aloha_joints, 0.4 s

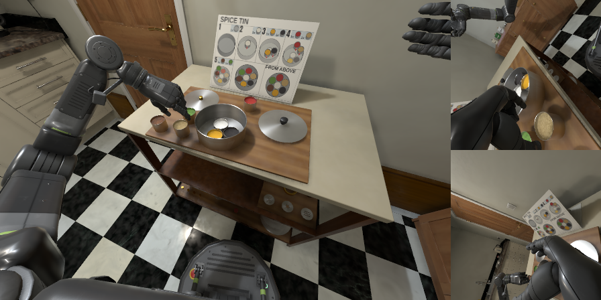R joints 54 59 6 103 -61 71 -97, 444 -277 380, -7 99 11, 96 10 -27, 96, tips 15 -12 123, 21 106 124, 4 106 125, -13 107 122, -28 104 102. L joints 70 47 -36 92 101 -92 -69, 518 226 99, 29 -10 -95, 22 97 -3, 42, tips 15 -7 125, 14 -86 125, 6 -44 74, -10 -40 66, -21 -39 60. Torso joints 203. Camera 139 10 430, 60 9 -79, 12 -99 -2
[1.222, 0.827, -0.626, 1.600, 1.767, -1.607, -1.212, 0.44, 0.015, -0.007, 0.125, 0.014, -0.086, 0.125, 0.006, -0.044, 0.074, -0.010, -0.040, 0.066, -0.021, -0.039, 0.060, 0.935, 1.031, 0.102, 1.798, -1.071, 1.231, -1.694, 1.00, 0.015, -0.012, 0.123, 0.021, 0.106, 0.124, 0.004, 0.106, 0.125, -0.013, 0.107, 0.122, -0.028, 0.104, 0.102, 0.203]

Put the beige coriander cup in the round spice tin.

[1.194, 0.813, -0.635, 1.557, 1.780, -1.647, -1.397, 0.44, 0.015, -0.007, 0.125, 0.014, -0.086, 0.125, 0.006, -0.044, 0.074, -0.010, -0.040, 0.066, -0.021, -0.039, 0.059, 0.935, 1.031, 0.103, 1.799, -1.070, 1.231, -1.694, 1.00, 0.015, -0.012, 0.123, 0.021, 0.106, 0.124, 0.004, 0.106, 0.125, -0.013, 0.107, 0.122, -0.028, 0.104, 0.102, 0.203]
